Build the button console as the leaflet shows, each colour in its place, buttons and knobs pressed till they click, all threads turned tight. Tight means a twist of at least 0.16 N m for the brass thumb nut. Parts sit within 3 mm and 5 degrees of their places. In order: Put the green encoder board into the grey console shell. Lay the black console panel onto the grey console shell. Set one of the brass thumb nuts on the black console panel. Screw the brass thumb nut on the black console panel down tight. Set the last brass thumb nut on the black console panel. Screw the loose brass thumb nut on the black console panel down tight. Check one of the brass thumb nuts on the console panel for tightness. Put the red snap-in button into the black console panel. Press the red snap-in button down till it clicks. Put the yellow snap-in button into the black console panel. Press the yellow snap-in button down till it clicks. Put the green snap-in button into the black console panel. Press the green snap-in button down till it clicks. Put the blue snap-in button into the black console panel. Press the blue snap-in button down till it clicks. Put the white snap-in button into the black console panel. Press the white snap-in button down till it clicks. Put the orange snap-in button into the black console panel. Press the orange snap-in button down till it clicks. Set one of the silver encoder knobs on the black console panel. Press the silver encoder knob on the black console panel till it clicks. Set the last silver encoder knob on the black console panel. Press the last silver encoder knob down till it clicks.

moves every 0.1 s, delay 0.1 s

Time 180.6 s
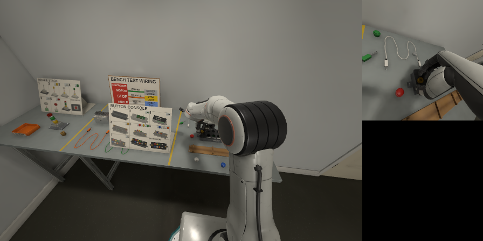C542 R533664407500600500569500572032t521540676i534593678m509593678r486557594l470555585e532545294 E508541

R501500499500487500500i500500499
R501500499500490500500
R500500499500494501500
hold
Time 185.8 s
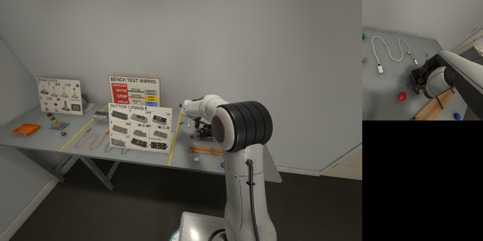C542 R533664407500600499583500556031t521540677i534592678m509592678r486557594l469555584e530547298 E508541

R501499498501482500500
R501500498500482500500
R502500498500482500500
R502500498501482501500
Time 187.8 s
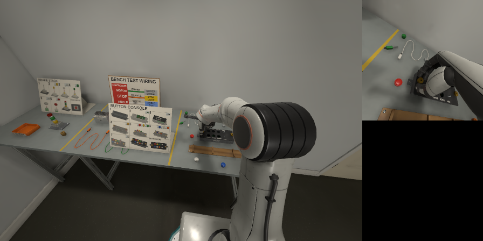C542 R533664407500600501531500595022t522544677i534587678m509587678r486557594l469555584e537542288 E508541

Rt500506500i500499500m500495500
Rt500506500m500501500
Rt500507499
Rt500503499i499497499m500498499
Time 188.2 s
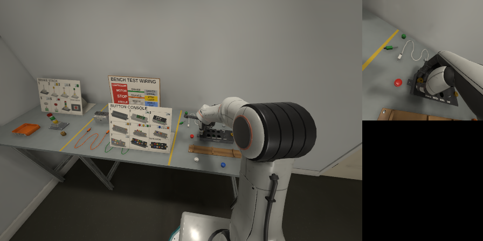C542 R533664407500600501531500595017t522548678i534586679m509586678r486557594l469555584e538542288 E508541

R501502499t501514495i498491497m500491497r500500498l501500499
Rt502527490i497484495m499484494r500500496l501501496
Rt504537484i496480492m499481491
R501502499499505500500t504536485i497481493r499500496l501501496
R501502498499513500500r499500496l501501497
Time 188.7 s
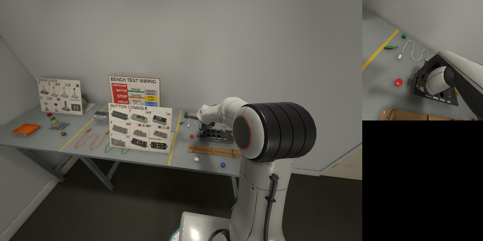C542 R533664407500600500532500595011t522551676i534583678m508583678r486557590l470556581e537542288 E508541

R501502498500518500500r500500496l501501497
R501502498500520500500r500501496l500501497
R501502498499521500500
R501502498499521500500i495484494m499481491r500501496l500501497
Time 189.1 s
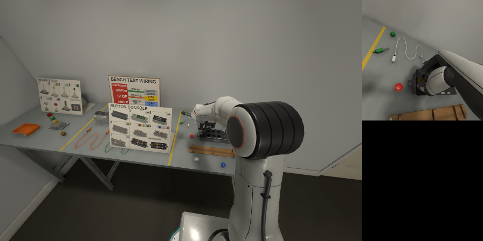C542 R533664407499600500555500584010t519551676i535581678m509584678r486558585l470558577e535543290 E508541

R501502498499520500500
R501502498499520499500t510534486r500501496l500501497
R502502498499520499500
R502502498499520500500t513534486r499502498
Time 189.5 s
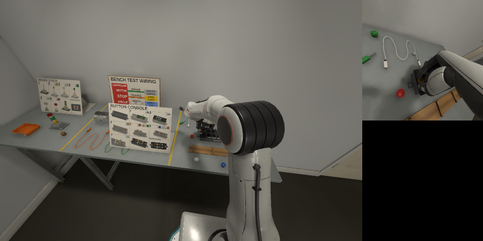C542 R533665407500600500577500564009t515552675i535581677m508584678r486559581l469559573e532546295 E508541

R502502497499521500500
R502502497499521500500t517535486r499502499
R502502497499518500500
R501499498500497500500t520535486m499479490
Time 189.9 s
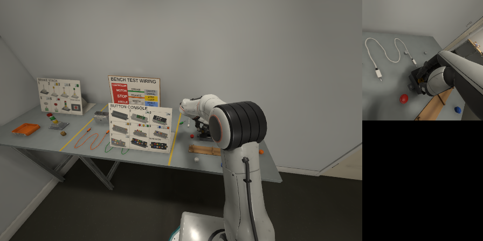C542 R533664408500600500591500541009t512552675i535579677m509585678r486560580l469559573e529550300 E508541

hold
hold
hold
hold
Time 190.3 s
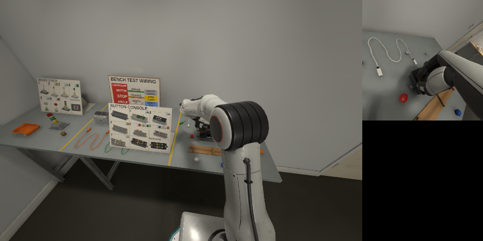C542 R533664408500600500588500547010t522551676i534580677m509584678r485561580l469559572e529549300 E508541

Rt507528490i497489496m499484493
R501498498t502510497i499496499m500495498
Rt500499500i500501500m500501500
R501497498t500499500i500501500m500501500
Rt500498500i500502500m500501500
R501497499t500498499i499502499m500502499
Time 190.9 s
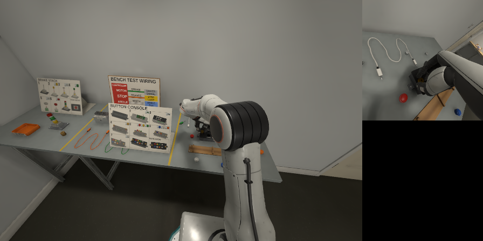C542 R533664407500600500588500547014t521549677i535582678m509587678r485561580l469559572e529549299 E508541

Rt500494499i499506499m500505499r500499502l500499502
Rt500492500i500510500m500508500r501496504l500500504
Ri499510500m500505500r500498508l500499505
R501499499i499505501m500501500r500499506l502496506
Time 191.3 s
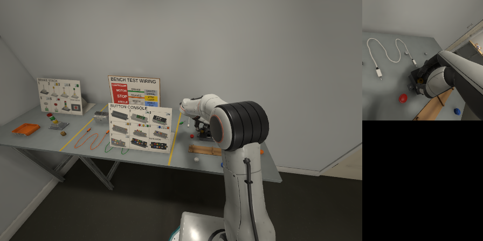C542 R533664408500600500589500546026t521543676i534588677m509592678r486559582l468559574e529549299 E508541

R501498499m500499500r500500504l501497507
R501493499r500500503
R501487499r500500503
R501481498r500500503l501500502
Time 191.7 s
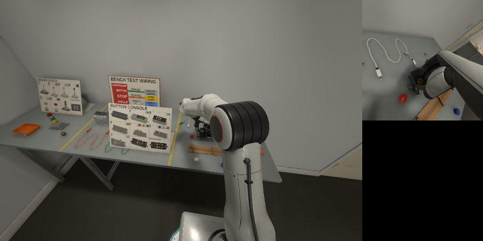C542 R533663408500600500589500546032t521540676i533594678m509593678r486558589l469555582e529549299 E508541

R501479498r500500503
R500486499r500500503
hold
hold
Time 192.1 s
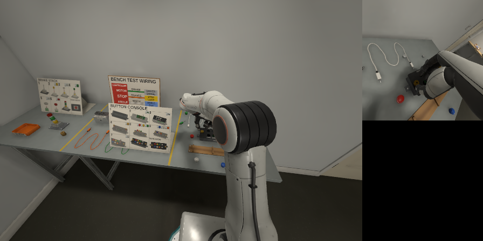C542 R533655408500600500589500546032t521540676i533594678m509593678r486557593l470555584e530547296 E508541

R501499499
hold
Rt500494502i500508502m500495497
Rt500478504i497526504m499478480
Rt500460502i496543501m499468452
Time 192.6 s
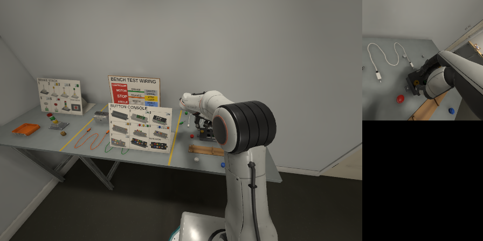C542 R533655408500600500589500546034t521538677i533595679m509592677r486557593l470555584e530547296 E508541

Rt501455497i492541496m500477439
Rt501467495i492528494
Rt500483496i493512496m501499481
Rm501500493
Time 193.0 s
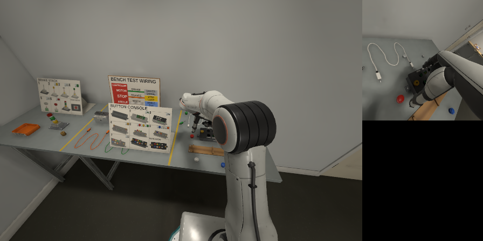C542 R533655407500600500589500546091t522490677i525644678m508561614r486557593l470555584e530547296 E508541

Rm500501495
hold
hold
hold
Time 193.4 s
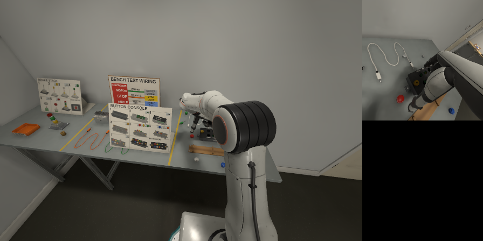C542 R533655408500600500589500546099t521484675i522648676m508562606r486557593l470555584e530547296 E508541

R499490498501496501500t500508502i500491502
R496481498502492501500t500513502i500485502
R493479497503488501500t500515501i500484501
R491486496502485502500t500511500i500488500
R490491496503484503500t500509500i500489500
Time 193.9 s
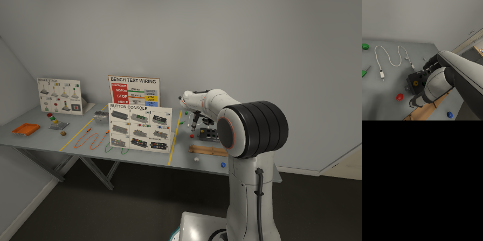C542 R531650407499600503583500556079t522497677i522633678m508562606r486557594l470555584e531543291 E508541

R490494496503483503500t500511500i500488500
R490497496503483502500t500511500i500488500
R490500497504483502500t500509500i500489500
R490504497504483503500t500509500i500488500
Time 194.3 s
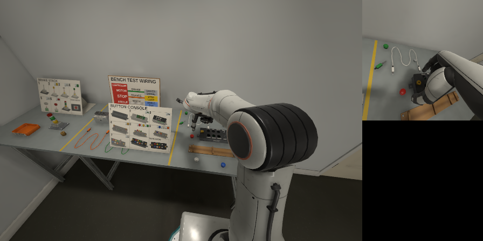C542 R526647406494600505566500575058t522510677i522618678m508562606r486557594l470555584e534540283 E508541

R491508496503483503500t500509500i500488500
R491513497503484503500t500509500i500488500
R490519497503484503500t500510500i499495500
R492527497503486503500t500510500i499496500
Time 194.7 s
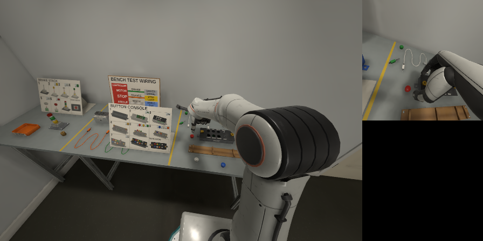C542 R521651405489599508545498589040t522521677i522603678m508561606r486557594l470555584e536538280 E508541

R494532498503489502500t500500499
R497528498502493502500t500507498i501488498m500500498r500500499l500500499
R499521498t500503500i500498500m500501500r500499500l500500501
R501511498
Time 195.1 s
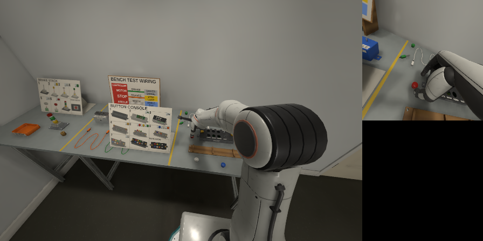C542 R518663405485599508528496596030t522528676i522598678m508561605r486557593l470555584e536540284 E508541

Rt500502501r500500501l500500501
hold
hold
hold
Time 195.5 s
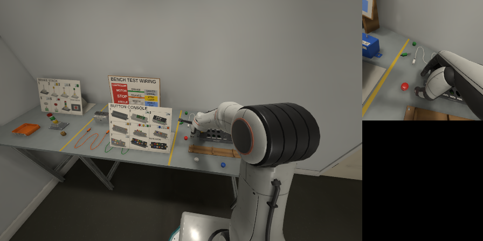C542 R517666405485598509528496596027t522533677i522599678m509562605r486557594l469555585e536541286 E508541

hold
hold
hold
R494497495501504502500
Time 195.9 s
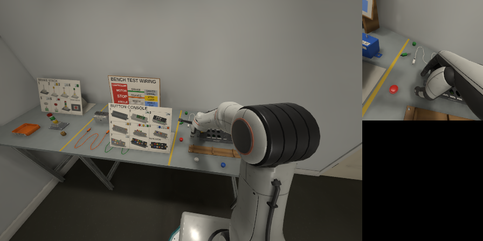C542 R518666405485598509528496596026t522533677i522599678m509562605r486557594l469555585e536541286 E508541

R486495491502508503500
R480496487502511505500
R476498485503513506500
R475501484503513506500
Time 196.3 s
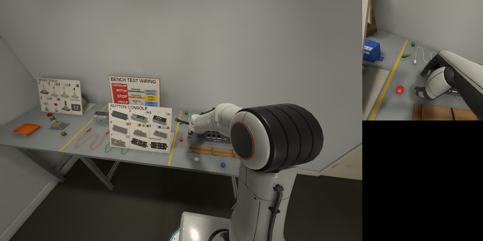C542 R512665402481597513539495592026t522533677i522599678m509562605r486557594l469555585e534539283 E508541

R476502485503513506500
R480503487502511505500
R485502490502508504500
R492502493501505503500
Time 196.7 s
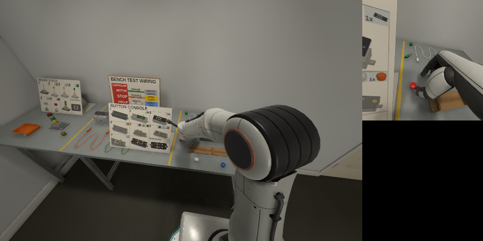C542 R502666396477595521556495583026t522533677i522599678m509562605r486557594l469555585e530539280 E508541

hold
hold
hold
R498508502t500505500i500495500
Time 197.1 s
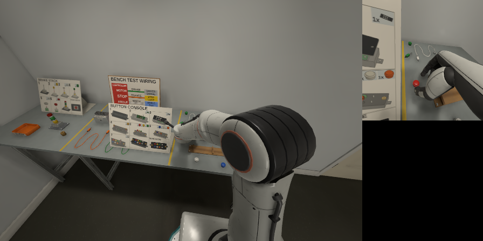C542 R499666394476594523560496580026t522533677i522599678m509562605r486557594l469555585e529539280 E508541

R496517505t500506500i500494500
R495519505t500506500i500493500
R497514503t500505500i500493500
R499506501t500505500i500493500
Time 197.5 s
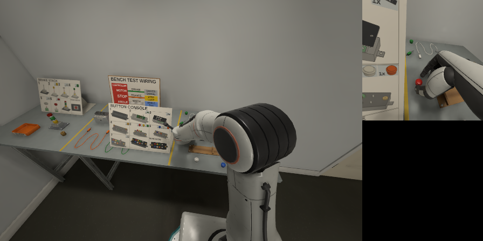C542 R498673396475594523560496580018t522539677i522593679m509562605r486557594l469555585e527541285 E508541

R500501499t499505500i500493500
Rt499501500
Rt500503499i501494498m500500499r500500499l501500499
Rt500507498i501491497m500500496r500500496l501501496
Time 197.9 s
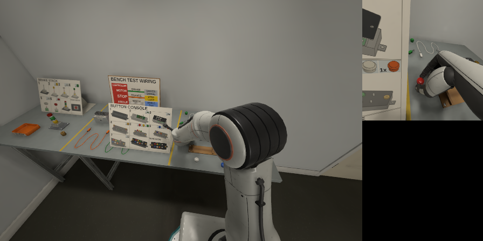C542 R497674397475594523560496580012t522542677i522588679m509562605r486557594l469555585e526542286 E508541

Rt501511497i502490497m500499495
R502497500t501512497i501491497m500500495r500500496l501501496
R505487500500501500500t501513497i501490497m500500496r500500496l501501496
R510476502500503500500t501512497m500500496r500500496
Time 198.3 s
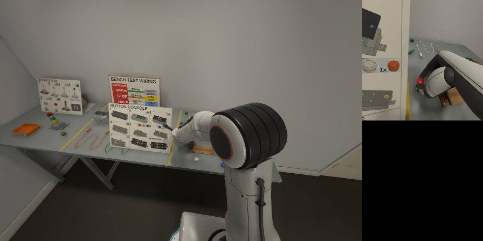C542 R497674397475594523560496580011t522542677i523586678m509562601r486557590l470556581e526542286 E508541

R522471505500505500500t501511497m500500496r500501496l500501497
R533471508499508500500m500500496r500501496l500500497
R540475509499510501500m500500496r499501496l500501497
R542479510500510500500m500500496r499501496l500501497
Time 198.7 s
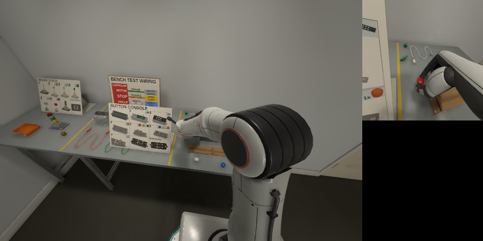C542 R506663399477594525566496575011t522542677i522586678m509563596r486558585l470558577e530539281 E508541

R544484511500511499500m500500496l500501497
R546488511500512499500m500501496r500502498l500501498
R546492512500512500500
R545496512500511500500
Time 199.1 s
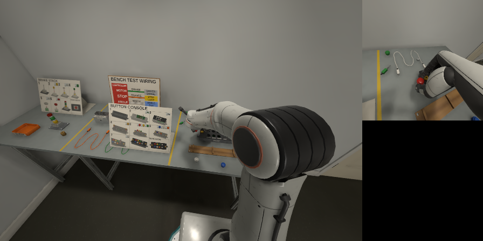C542 R525656405481594528577497563011t522542677i522586678m509563591r486559581l469559573e535538280 E508541

R541501510501510499500m500500499r499502499l500500499
R536505508501510499500
R525510506500507499500
R515513504500504499500
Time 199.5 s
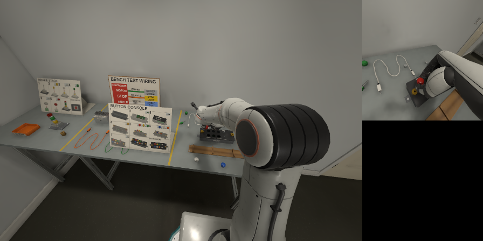C542 R543656410485594530586497550011t522542677i522586678m509564589r485561580l468559572e537540285 E508541

R507508501501502499500
hold
hold
hold
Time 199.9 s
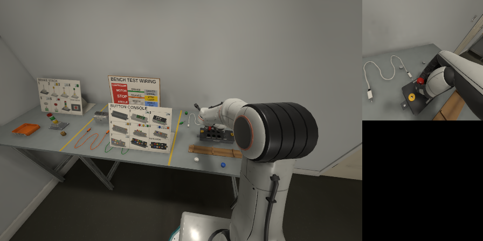C542 R548660411487594531588497547011t522542677i522586678m509564589r485561579l468559572e538541288 E508541

R499505499
R498510498501501499500
R499511498
R500508499
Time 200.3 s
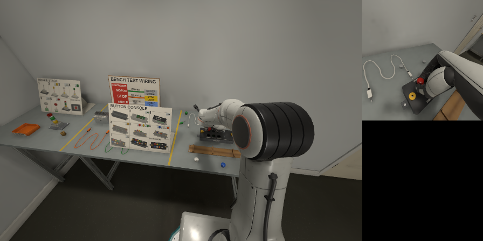C542 R547662411488594531588496547011t522542677i522586678m509564589r485561579l468559572e537542289 E508541

R500504499
hold
R501502499
hold
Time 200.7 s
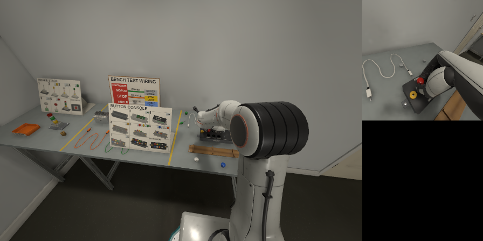C542 R547664411488594532588495547011t522543676i522587678m509564589r485561579l468559572e537543290 E508541

Rt500508498i501492498
Rt500503499i501497499
R500501499t500499500i500501500
R500500499i500501500
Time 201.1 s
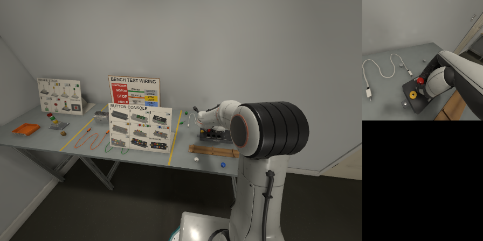C542 R547664411488594532588496547012t522543676i522587679m509564589r485561579l468559572e537543290 E508541

Rt500498500i500501500
R500499499t500497500i500501499
R500498499t500494500i499503499
R500494499
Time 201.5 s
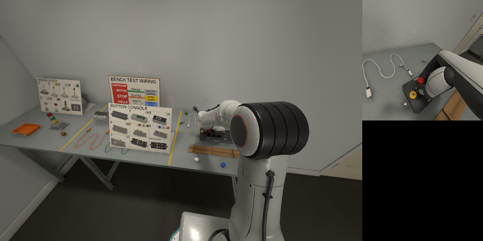C542 R547664411488594532588496547014t523541676i522589678m509564589r485561579l468559572e537543290 E508541

R501489499i499503500m500500501r500500501l500500501
R505488501t500501500i500503500m500500503r500500504l500499502
R509489503t499503500i500502500m500498510r500499506l501497507
R513495506m500499506r501495507l502496507
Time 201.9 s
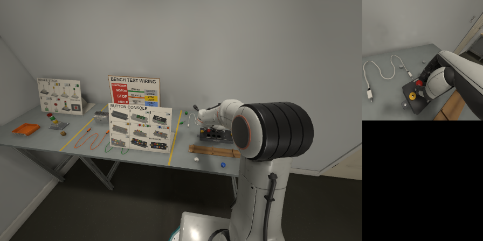C542 R547661412488594532588495547021t522537676i521593678m509564590r485561581l468559573e537542289 E508541

R514501507i500499500m500499510r500497508l502498507
R510508504m500500507r500500505l501501504
R504510500m499500507r500501504l500501504
R500513498500500500500r500500503
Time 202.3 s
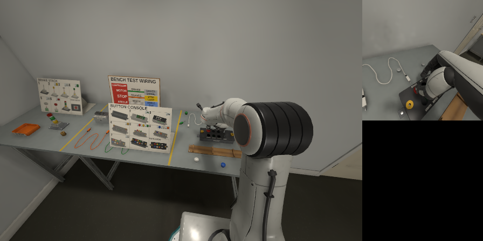C542 R552661415488594532588496547017t522539676i521594678m509561602r486558590l470556582e539543291 E508541

R500516498t499500501
R501516499t499499501m500500501r500499501l501499501
hold
Rt497497502
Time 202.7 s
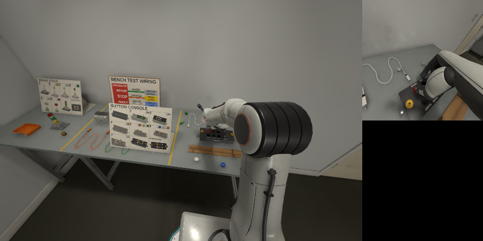C542 R552662415486594532588497547016t523541676i522594678m509561604r486558593l469556584e539543292 E508541

hold
R500514500t496495502i500501500
R500506500t496494501
R500496501500500497500
